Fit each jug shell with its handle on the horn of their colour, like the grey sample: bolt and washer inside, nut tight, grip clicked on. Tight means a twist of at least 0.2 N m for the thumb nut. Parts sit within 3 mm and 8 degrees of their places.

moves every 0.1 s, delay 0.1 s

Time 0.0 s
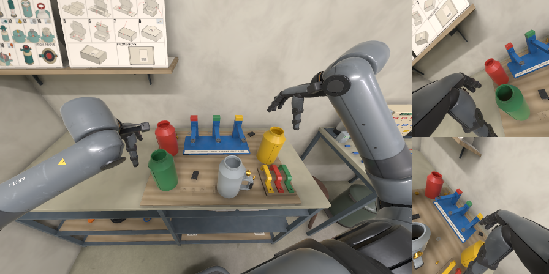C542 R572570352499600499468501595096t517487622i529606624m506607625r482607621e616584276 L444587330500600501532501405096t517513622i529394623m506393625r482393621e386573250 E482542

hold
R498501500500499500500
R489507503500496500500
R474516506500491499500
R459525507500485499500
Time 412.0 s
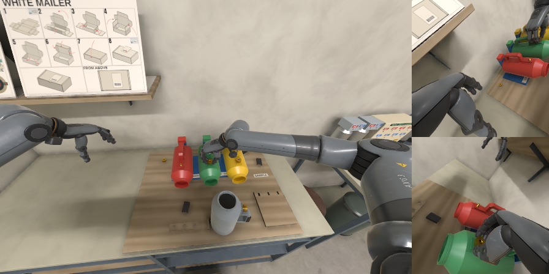C541 R507633354500600499407501537017t515530623i525564624m506564624r487540561e603563297 L402596341500600501466501406087t517505623i528402625m506401625r483401621e375559230 E495541

R501500499501490500500i500502500m500502500
R501501500500474499500t501499500i500502500m500502500
R500501501500466499500t500498499i500503499m500502499
R499500501500461500500m500502499e480517511
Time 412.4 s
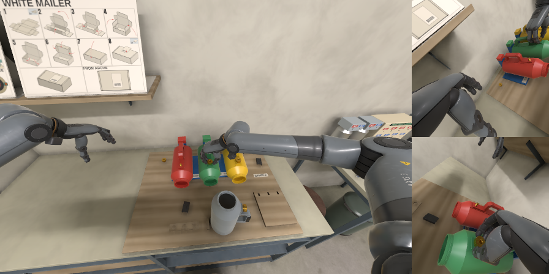C541 R508633354501600499402501520022t515529623i525567624m506568624r487540562e599561300 L402596341500600502466501406087t517505623i528402625m506401625r483401621e375559230 E495541

R500499500500455500500i500501500
R501500499500449500500t500498500i500499500m500500501r500500501
R500499500500445500500t501498501i500499501r500500502
R499499501499446500500t502500501i500500501m500500501r500500505
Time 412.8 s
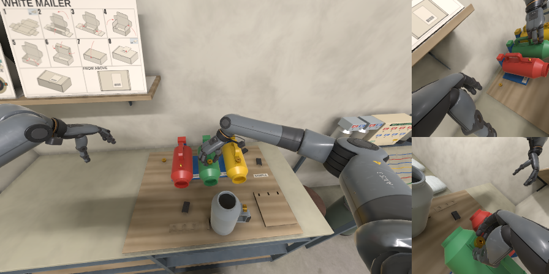C541 R508633354500600500412500453025t515526622i525568624m506569624r487540562e584569306 L402596341500600502466501406087t517505623i528402625m506401625r483401621e375559230 E495541

R499500501499456500500t501503501i500497501m500496500
R500500500500469499500i500495500m500495500
R501499500501492499500t500499500i499495500m500495500e492495503
R501500500501514499500t501504499i500498499m500499499
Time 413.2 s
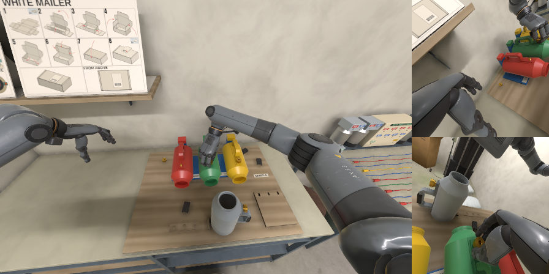C541 R508633354499600499450498413021t517527624i525565625m506565624r487540567e572568310 L402596341500600501466501406087t517505623i528402625m506401625r483401621e376559230 E495541

R502500500501534499500t502520494i499492497m500494497r500500498
R502500499500548499500t504534487i499485495m500487494r500500497
R501500499500554500500t506540481i498481492m500483491e552494479
R500500499500555500500t507540479i498478491m500481490r500500497
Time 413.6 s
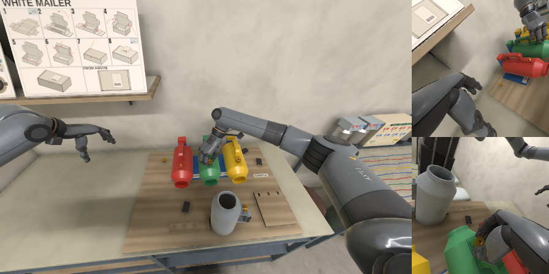C541 R507633354501600499412500452017t516531623i525564624m506564624r487540565e589568304 L402596341500600501466501406087t517505623i528402625m506401625r483401621e375559230 E495541

R500500498500550500500t506537481i498479491m500482491r500500497
R500499499500544501500t506534483i498480492m500483492r500500497
R500499499501540501500t505530487i499482494m500486494r500500497
R500499499501534501500t505527489i499485495m500488495r500500497
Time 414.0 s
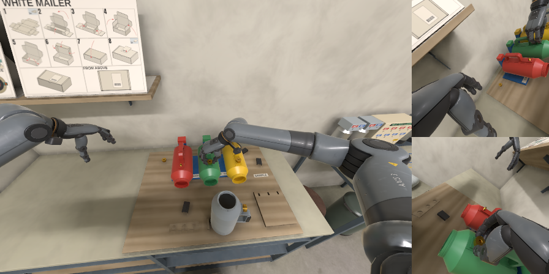C541 R508633354501600499402501520016t516531622i525564624m506564623r487540561e601563298 L402596341500600501466501406087t517505623i528402625m506401625r483401621e375559230 E495541

R500499498500525501500t504523492i499487496m500490496
R500499499500513500500t504520493i499488496m500491496r500501498
Rt503517494i499489496r500501498
Rt503516495m500492497
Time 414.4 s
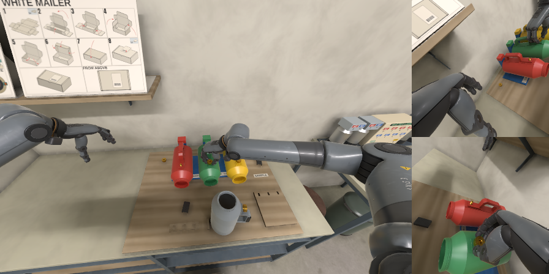C541 R508633354500600499412500548017t516531623i525564625m506564624r487541558e603564296 L402596341500600501466501406087t517505623i528402625m506401625r483401621e375559230 E495541

Ri499490497r500501499
R500499499t502512497i499493498m500495498
Rt500503500i500499500m500499500
Rt500500499i500501500m500501500r500499501
Rt500499500i500502500m500501500
Rt500499500i500502500m500502500
Rt500498500i500502500m500502500
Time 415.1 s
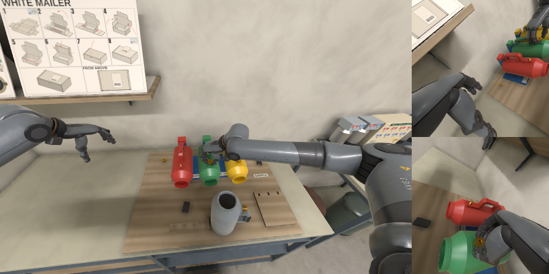C541 R507633354500600499412501548022t516528623i525566625m506566624r487541558e603564296 L402596341500600501466501406087t517505623i528402625m506401625r483401621e375559230 E495541

Ri500502500m500502500
Ri500501500
R500500500500496500500
R501501501500482500500t501499500r500500503
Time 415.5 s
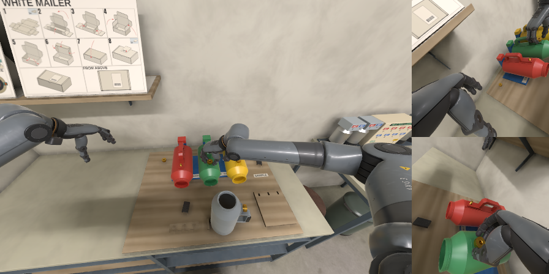C541 R507633354500600499412501548025t516526623i525568625m506568624r487541558e603564296 L402596341500600501466501406087t517505623i528402625m506401625r483401621e375559230 E495541

R501501501500468500500r500499506
R500500501500461500500
R499499501500456500500t500499500r500500504e476517513
R499499500500453500500
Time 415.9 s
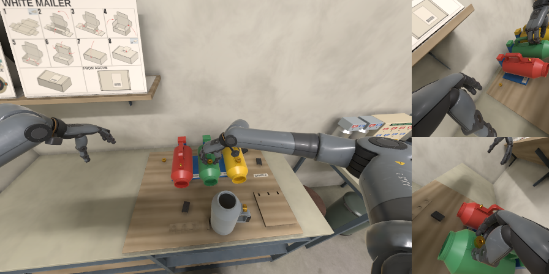C541 R508633354501600500400501502026t517526623i525568625m506568624r487540563e596565301 L402596341500600502466501406087t517505623i528402625m506401625r483401621e375559230 E495541

R500500499500450500500i500501500r500500502
R500499500500447500500t500502501i500497500m500498501r500500502
R500500500499445500500t500504501i500495500m500496501r500500502
R500499500499453499500
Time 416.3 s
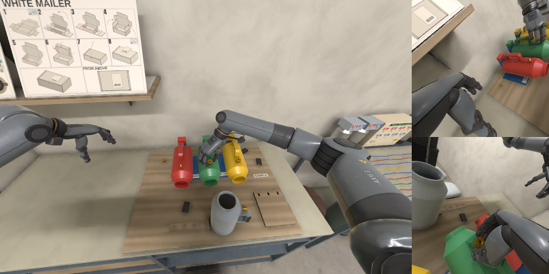C541 R507633354499600500426499433025t517526624i525567625m506567625r487540566e577570309 L402596341500600501466501406087t517505623i528402625m506401625r483401621e375559230 E495541

R500500500500482499500t500501500i500499500m500499500e481496506
R501500500500513499500t501514496i500495498m500495497r500500499
R502500499500537499500t502527490i499488496m500488494r500500497
R502500499500549499500t504533486i499484494m500485493e549499482
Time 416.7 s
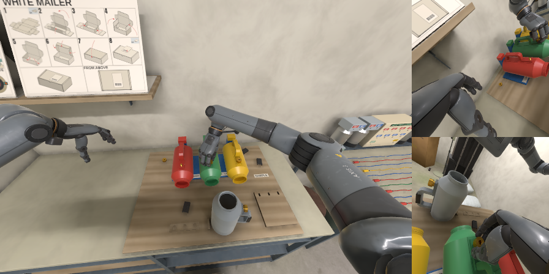C541 R508633354500600499434499425019t516529623i525564624m506564624r487540566e580569308 L402596341500600501466501406087t517505623i528402625m506401625r483401621e376559230 E495541

R501499499501554500500t505533485i499483494m500485493r500500497
R500499499501554500500t506533484i499482493m500483492r500500497
R500499499500549500500t506532485r500500497
R501499499500544501500t506530487i499483494m500484493r500500497e526487485
